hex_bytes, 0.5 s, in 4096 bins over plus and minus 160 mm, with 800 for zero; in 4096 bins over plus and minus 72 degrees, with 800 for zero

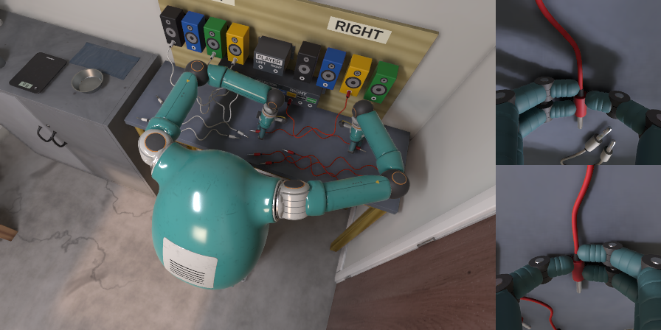R 463 1116 667, 17 98 -9, 53 -2 85, 5, tips 0 -13 129, 12 7 130, -12 11 131. L 63 1117 743, -18 98 3, -17 0 -99, 6, tips 0 14 129, 12 -7 129, -12 -9 130. Base. Camera 1978, 1 89 46, 100 -1 0

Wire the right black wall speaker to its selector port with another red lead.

7D47D37428008007F9FFF8007E68118008148118008168117D882374A801801806FFF8007EB7F08008117F38008187F7800800800
